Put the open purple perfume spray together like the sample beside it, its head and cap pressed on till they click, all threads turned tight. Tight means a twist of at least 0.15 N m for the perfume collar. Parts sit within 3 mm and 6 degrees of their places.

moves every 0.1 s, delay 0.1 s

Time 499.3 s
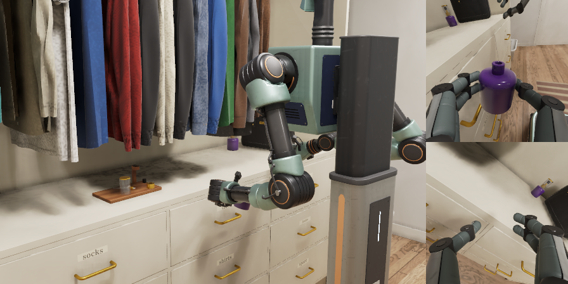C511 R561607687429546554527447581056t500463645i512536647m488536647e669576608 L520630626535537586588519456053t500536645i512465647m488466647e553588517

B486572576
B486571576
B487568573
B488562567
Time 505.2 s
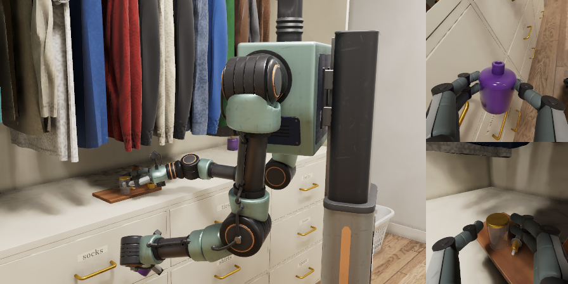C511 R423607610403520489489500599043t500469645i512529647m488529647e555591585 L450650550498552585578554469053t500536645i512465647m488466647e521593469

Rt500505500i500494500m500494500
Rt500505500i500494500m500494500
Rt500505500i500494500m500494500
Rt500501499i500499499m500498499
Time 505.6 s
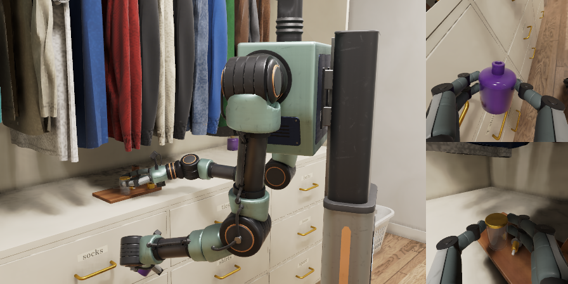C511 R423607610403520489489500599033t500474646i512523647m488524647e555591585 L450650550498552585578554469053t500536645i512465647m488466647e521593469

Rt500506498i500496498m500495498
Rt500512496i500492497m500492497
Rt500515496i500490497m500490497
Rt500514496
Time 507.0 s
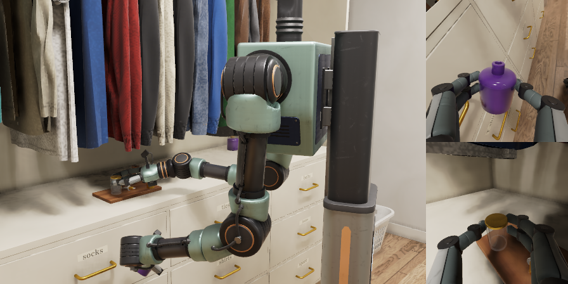C511 R415605603403520489489500599030t500475645i512523646m488523647e547591578 L450650550498552585578554469053t500536645i512465647m488466647e521593469

R497507495
hold
hold
hold
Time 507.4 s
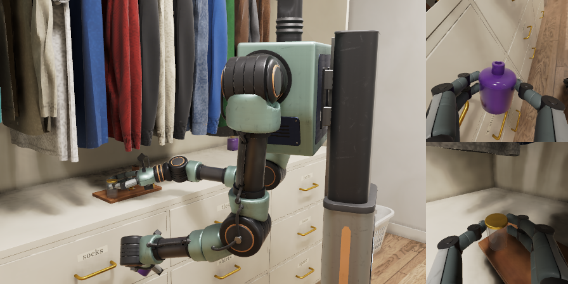C511 R414607602403520489489500599030t500475645i512523646m488523647e546590577 L450650550498552585578554469053t500536645i512465647m488466647e521593469

Rt500506498i500495499m500495499
Rt500499500i500499500m500499500
R502499499t500498500i500502500m500501500
R504499499t500498500i500503500m500503500
R510498499t500497500i500504500m500504500 Lt500461486i500533489m500533489
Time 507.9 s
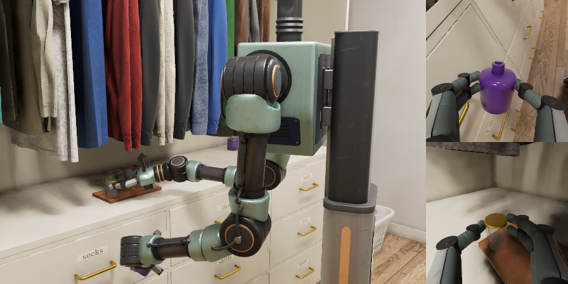C511 R414607602403520489489500599035t500473645i512524646m488525647e546590578 L450650550498552585578554469053t500536645i512465647m488466647e521593469

R517496499t500494500i500507500m500507500
R521495500501500500500
R522495500504501500500i500505500
R515499499513503498500
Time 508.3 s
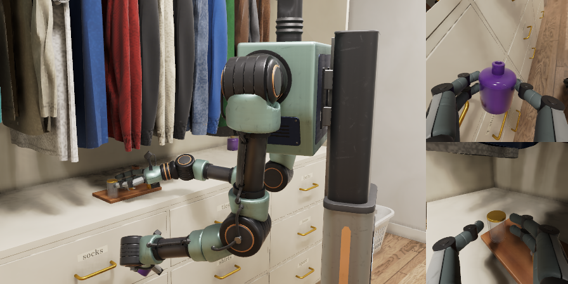C511 R422605603403520490489498599046t500467645i512531647m488531647e554592577 L450650550498552585578554469053t500536645i512466647m488466647e521593469

R508503499521506495500
R506503504522509493500
R510503512519512491500
R517505519509514489500
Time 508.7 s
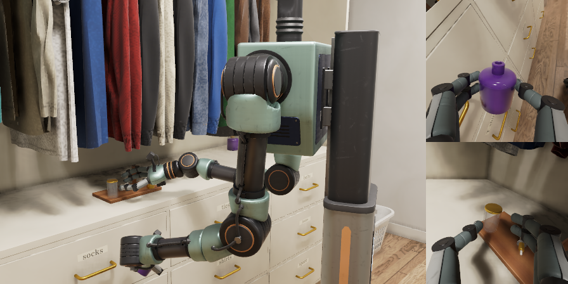C511 R425606606405529508499471596048t500467645i512532647m488532647e556592570 L450650550498552585578554469053t500536645i512466647m488466647e521593469

R522508522499517488500
R519509518493518491500
R512507510492515495500
R505504502495509498500
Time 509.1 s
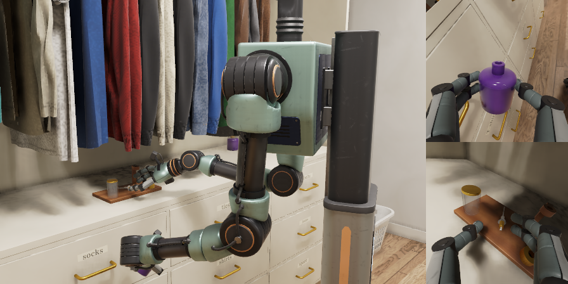C511 R432610614414542527517475595048t500467645i512532647m488532647e557592566 L450650550498552585578554469053t500536645i512466647m488466647e521593469

hold
hold
R501500499500500500500
hold
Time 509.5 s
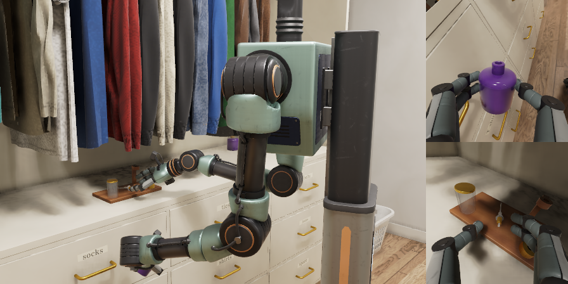C511 R433610614415543529520477595048t500467645i512532647m488532647e557592565 L450650550498552585578554469053t500536645i512466647m488466647e521593469

hold
hold
R496503502500498500500t500508500i500492500m500491500
R491506506500497500500t500502500i500499500m500498500
R489507507500497500500t500505499i500496499m500495499
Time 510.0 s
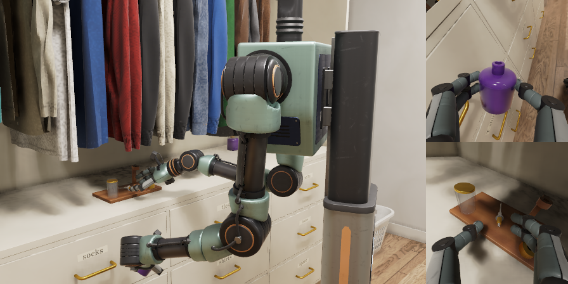C511 R432611615414543527519477595041t500470645i512529647m488529647e556592568 L450650550498552585578554469053t500536645i512466647m488466647e521593469

R490506505t500505500i500495500m500494500
R491504502t500504500i500495500m500495500
R492503500t500504500m500495500
R495502499t500500501i500500501m500499500
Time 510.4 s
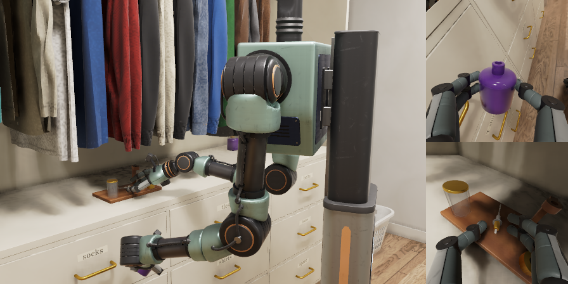C511 R427613617414544526517477596032t500475645i512524646m488523647e552592571 L450650550498552585578554469053t500536645i512466647m488466647e521593469

Rt500504499i500498499m500497499
Rt500502500i500497500m500499500
R501500499t500503499m500497499
Rt500503502i500497500m500497501
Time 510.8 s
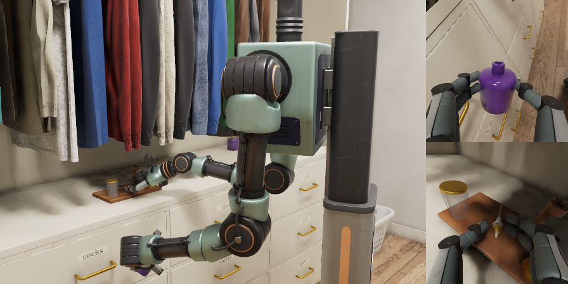C511 R426613618414543526517477596027t500478645i512523646m488521646e552592571 L450650550498552585578554469053t500536645i512466647m488466647e521593469

Rt500503501m500495499
Rt500503501m500495499
Rt500505500m500494498
Rt500505500m500495499
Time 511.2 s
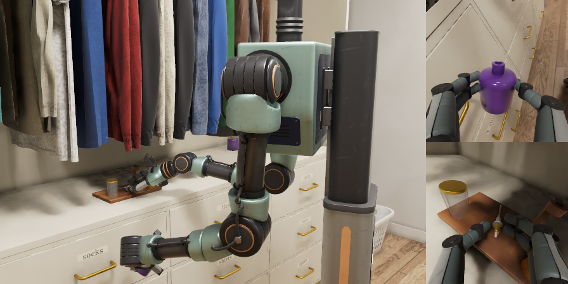C511 R426613618414544526517477596020t500481646i512521646m488516646e552592572 L450650550498552585578554469053t500536645i512466647m488466647e521593469

Rt500506500m500495499
Rt500504499m500495499
Rm500495499
Rm500495499
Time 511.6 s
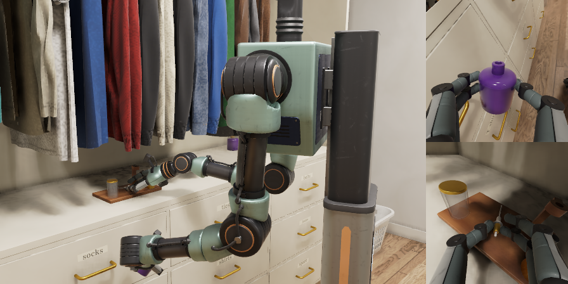C511 R426613618414543526517477596012t500486646i512520646m488511645e552592572 L450650550498552585578554469053t500536645i512466647m488466647e521593469

Rt500502499
Rt500503499
Rt500505499m500496498
hold
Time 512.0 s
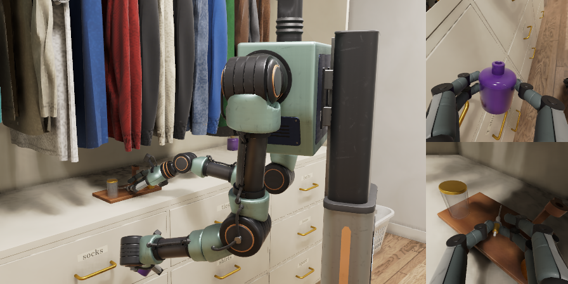C511 R426613618414543526517477596011t500487645i512520646m488510645e552592572 L450650550498552585578554469053t500536645i512466647m488466647e521593469

R501499498t500505499
R504493497
R508488495500499502500
R513487489500499506500
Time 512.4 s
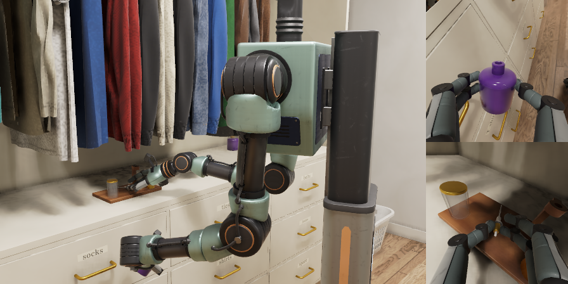C511 R427611617414543526517477596010t500488646i512520646m488511645e553592571 L450650550498552585578554469053t500536645i512466647m488466647e521593469

R518489482498498510500
R524494471488498511500
R530500462477497508500
R537502457468495503500
